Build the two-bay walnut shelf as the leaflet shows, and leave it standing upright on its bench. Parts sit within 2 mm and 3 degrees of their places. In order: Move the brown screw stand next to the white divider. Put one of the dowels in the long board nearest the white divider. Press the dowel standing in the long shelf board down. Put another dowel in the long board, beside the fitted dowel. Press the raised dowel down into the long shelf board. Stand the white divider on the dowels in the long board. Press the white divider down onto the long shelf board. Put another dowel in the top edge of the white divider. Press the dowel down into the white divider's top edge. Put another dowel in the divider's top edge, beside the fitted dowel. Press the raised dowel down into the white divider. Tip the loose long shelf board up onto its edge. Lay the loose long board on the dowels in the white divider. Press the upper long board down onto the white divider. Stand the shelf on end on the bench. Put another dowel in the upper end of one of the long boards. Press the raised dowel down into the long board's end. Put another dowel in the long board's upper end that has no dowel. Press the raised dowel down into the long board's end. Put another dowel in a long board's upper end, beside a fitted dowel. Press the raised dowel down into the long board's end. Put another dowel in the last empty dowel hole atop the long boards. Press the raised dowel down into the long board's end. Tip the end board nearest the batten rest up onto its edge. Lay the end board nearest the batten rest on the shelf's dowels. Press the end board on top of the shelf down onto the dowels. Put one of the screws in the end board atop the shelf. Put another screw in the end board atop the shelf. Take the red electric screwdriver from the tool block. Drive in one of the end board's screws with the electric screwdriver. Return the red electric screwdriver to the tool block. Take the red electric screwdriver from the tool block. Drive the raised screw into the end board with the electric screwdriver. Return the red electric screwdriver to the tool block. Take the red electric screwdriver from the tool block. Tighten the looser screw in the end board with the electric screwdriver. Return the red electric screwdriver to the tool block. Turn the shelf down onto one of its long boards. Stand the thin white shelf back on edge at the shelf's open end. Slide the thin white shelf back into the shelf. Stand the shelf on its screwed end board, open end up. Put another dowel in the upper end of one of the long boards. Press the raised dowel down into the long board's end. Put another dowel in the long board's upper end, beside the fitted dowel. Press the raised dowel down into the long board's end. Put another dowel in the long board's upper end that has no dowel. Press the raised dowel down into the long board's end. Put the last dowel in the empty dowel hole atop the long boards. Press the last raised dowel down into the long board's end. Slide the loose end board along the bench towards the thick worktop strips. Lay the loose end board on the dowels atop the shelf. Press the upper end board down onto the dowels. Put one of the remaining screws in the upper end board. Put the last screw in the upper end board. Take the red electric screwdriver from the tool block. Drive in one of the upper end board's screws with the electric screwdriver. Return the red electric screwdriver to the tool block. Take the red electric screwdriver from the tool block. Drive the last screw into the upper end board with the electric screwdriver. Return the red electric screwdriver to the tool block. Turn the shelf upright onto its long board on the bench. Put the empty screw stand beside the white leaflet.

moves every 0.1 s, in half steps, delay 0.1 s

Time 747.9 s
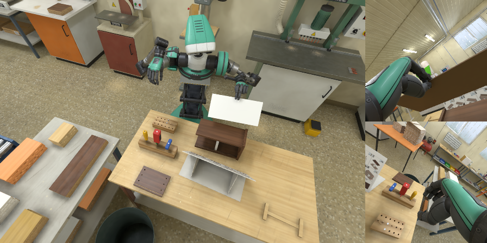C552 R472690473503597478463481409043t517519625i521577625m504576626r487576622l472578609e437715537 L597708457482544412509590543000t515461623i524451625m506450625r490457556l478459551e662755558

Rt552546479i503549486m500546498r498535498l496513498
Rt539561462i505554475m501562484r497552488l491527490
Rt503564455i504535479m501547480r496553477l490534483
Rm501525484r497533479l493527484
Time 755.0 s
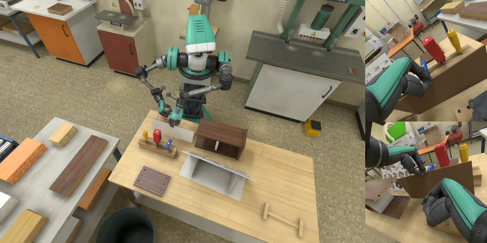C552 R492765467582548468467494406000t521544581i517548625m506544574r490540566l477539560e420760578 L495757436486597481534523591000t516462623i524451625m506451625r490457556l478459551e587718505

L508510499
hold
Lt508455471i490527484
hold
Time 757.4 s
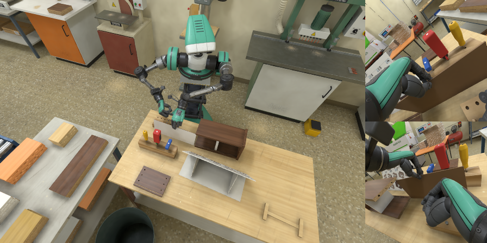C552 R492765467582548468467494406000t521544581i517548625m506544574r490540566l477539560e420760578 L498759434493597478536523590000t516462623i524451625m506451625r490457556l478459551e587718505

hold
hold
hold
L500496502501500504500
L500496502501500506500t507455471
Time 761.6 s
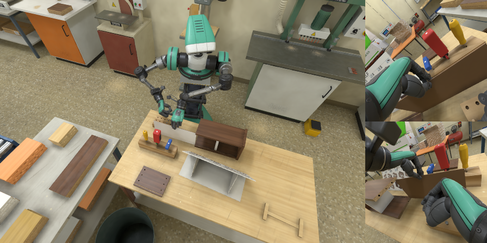C552 R492765467582548468467494406000t521544581i517548625m506544574r490540566l477539560e420760578 L498760434496597478534523591000t516462623i524451625m506451625r490457556l478459551e586718505

hold
L502500502500500498500
Lt507456472m497524481
hold
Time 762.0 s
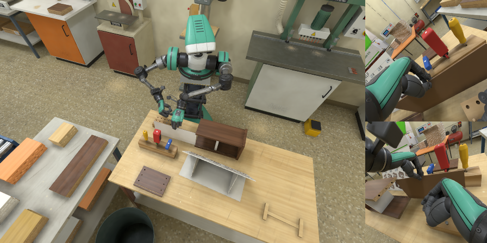C552 R492765467582548468467494406000t521544581i517548625m506544574r490540566l477539560e420760578 L498760434497597477534522591000t516462623i524451625m506451625r490457556l478459551e585718505

L502496500
L506498497
L515498496
L519500494
L519498494
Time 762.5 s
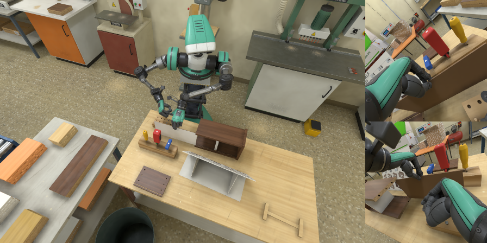C552 R492765467582548468467494406000t521544581i517548625m506544574r490540566l477539560e420760578 L500760434497597477534522591000t516462623i524451625m506451625r490457556l478459551e588718505

L519498494
L523498493
L527498492
L534496490500500502500
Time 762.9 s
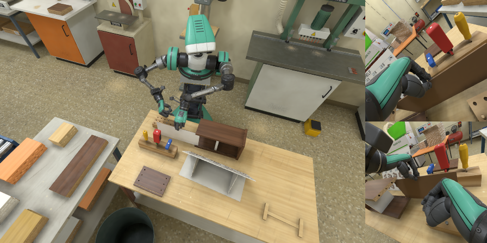C552 R492765467582548468467494406000t521544581i517548625m506544574r490540566l477539560e420760578 L505760432497597477534522591000t516462623i524451625m506451625r490457556l478459551e592718505

L536496489
L536496489
L536496489502500500500
L534496488
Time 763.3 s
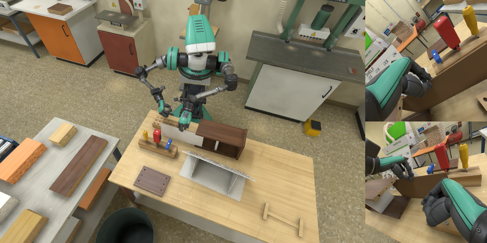C552 R492765467582548468467494406000t521544581i517548625m506544574r490540566l477539560e420760578 L512760429496597477534523591000t516462623i524451625m506451625r490457556l478459551e598718505

L536496489
L536496489500500500500
L527496492
hold
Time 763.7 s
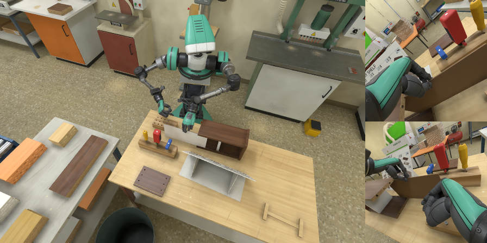C552 R492765467582548468467494406000t521544581i517548625m506544574r490540566l477539560e420760578 L518760427495597478534522591000t516462623i524451625m506451625r490457556l478459551e602718505

hold
hold
hold
L502498498498498498500
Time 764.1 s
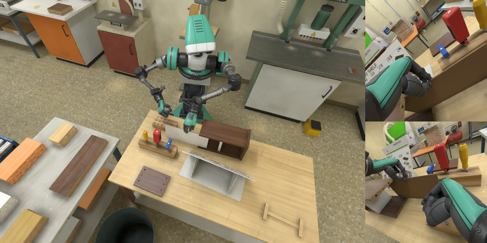C552 R492765467582548468467494406000t521544581i517548625m506544574r490540566l477539560e420760578 L519760427495598478534522591000t516462623i524451625m506451625r490457556l478459551e603718505

hold
L502498498499498496500
L506498499
L510500497
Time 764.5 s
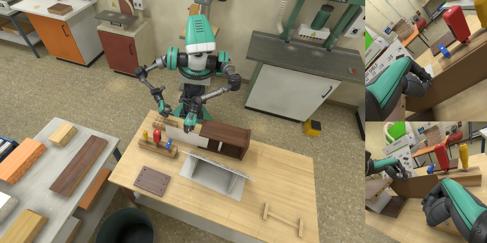C552 R492765467582548468467494406000t521544581i517548625m506544574r490540566l477539560e420760578 L519760427497597477534522592000t516462623i524451625m506451625r490457556l478459551e602718505

L517498496
L523498495
L525496493
L523496493
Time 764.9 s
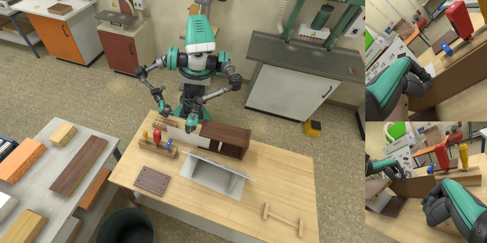C552 R492765467582548468467494406000t521544581i517548625m506544574r490540566l477539560e420760578 L523760426498597477534522592000t516462623i524451625m506451625r490457556l478459551e605718505

L515496496
hold
hold
hold
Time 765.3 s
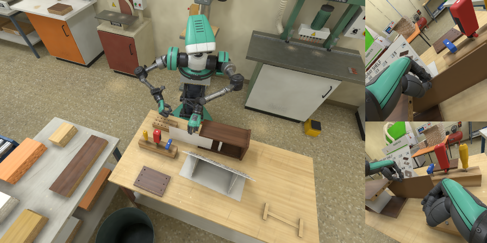C552 R492765467582548468467494406000t521544581i517548625m506544574r490540566l477539560e420760578 L525760425498597477534522592000t516462623i524451625m506451625r490457556l478459551e606718505

R477506505495504507500 Lt502475490i495514494m498513492
R452516510490508515500 Lt499500500i500501500m500501500
R432524511485512522500 L500498502t500501500i500499500m500499500
R420530510482512526500 L500496502t500501499i500498500m499498499
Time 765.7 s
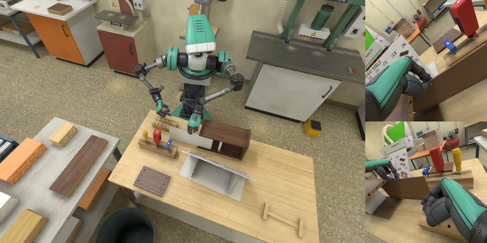C552 R483768468575554461463485408000t521544581i517548625m506544574r490540566l477539560e417755584 L525760425498597477534522592000t515465624i525450626m507450626r490457556l478459551e606718505

R417530501482512528500 L500478500t500501499i500498500m500498499
R418528491482514530500 L500454500t500501499i500498500m500498499
R425524474482514530500 L500434500t500507500i500488500m500490500r500500503l500501502
R431522459482514528500 L500428500t500509501i500486500m500487501r500501504l501502505
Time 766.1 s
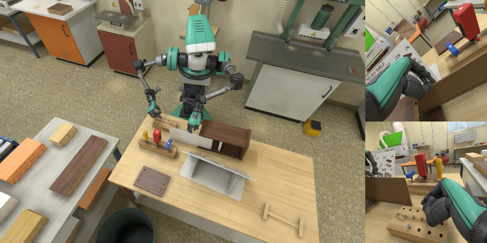C552 R465775465558562447460465415000t521544581i517548625m506544574r490540566l477539560e416754591 L526751425497597477534522592006t515467623i524446626m507446624r490457557l478459552e606715506

R443516442482514528500 L500430500t500506501r500503504
R453512429482516530500 L500444500t500501501i500495500r500502505l500501502
R464506421482516530500 L500466500r500501505l500500502
R473502416480516530500
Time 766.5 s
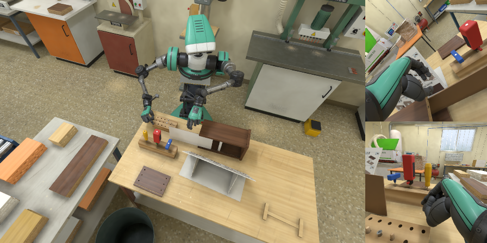C552 R453778451538565434461446425000t521544581i517548625m506544574r490540566l477539560e423767583 L525740425498597477534522592023t515472624i524434626m507435625r490460563l478461556e604710507

R485498415480514530500 Lr500500502
R498496423480514530500 Lr500500502l500500502
R525490451480514530500e573564453
R551486483480516528500e582570479
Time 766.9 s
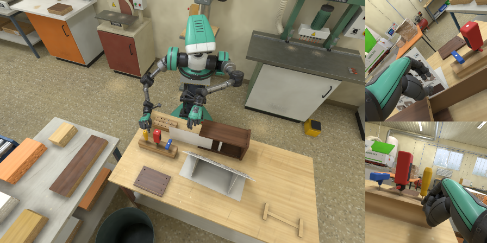C552 R452777435518561422469429437000t521544581i517548625m506544574r490540566l477539560e435780570 L525740424498597478534522592022t515472624i524434626m507435625r490460566l478461559e604710507

R571486513480516528500e593578502 Ll501500501
R581492531480516530500
R583510531482516530500
R580528523482514528500
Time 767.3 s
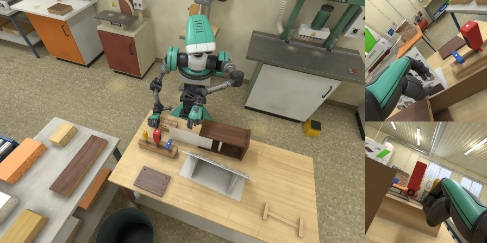C552 R467776439496551414479416451000t521544581i517548625m506544574r490540566l477539560e457796573 L526740425498597478534522592022t515472624i524434626m507435625r490460566l479461559e604710507

R567538511485512522500e642546523
R550538503488508517500e617524514
R528524500493504509500
R510510499
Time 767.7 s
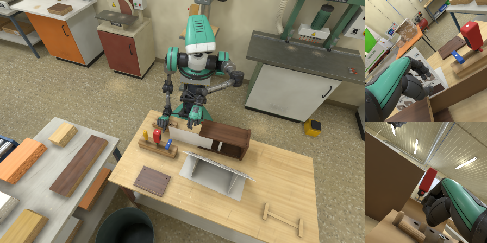C552 R477783441485543411487410459000t521544581i517548625m506544574r490540566l477539560e480802576 L526740425498597478534522592022t515472624i524434626m507435625r490460566l479461559e604710507

hold
hold
Rt499499500
hold
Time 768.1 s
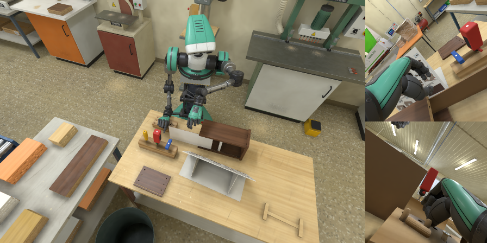C552 R477783441485543411487410458000t521545580i517548625m506544574r490540566l477539560e480802576 L525740425498597477534522592022t515472624i524434626m507435625r490460566l479461559e604710507

hold
L500500498
hold
hold
